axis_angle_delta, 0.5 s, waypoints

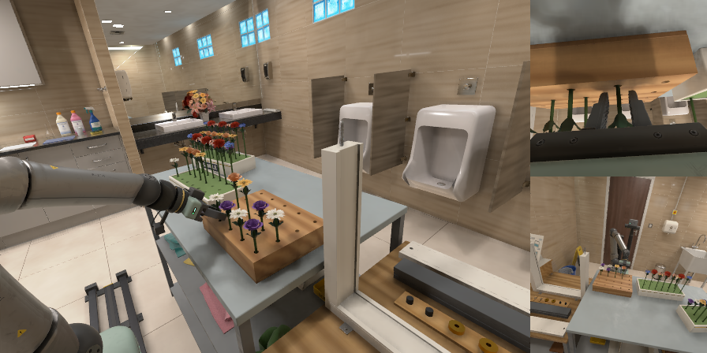R 441 112 212, 79 -1 -62, 2 100 0, 28. Base. Camera 195 -524 566, 52 78 -35, 81 -58 -10

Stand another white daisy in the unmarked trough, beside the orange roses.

position: 0.0 0.0 0.0; gripper: 0.0
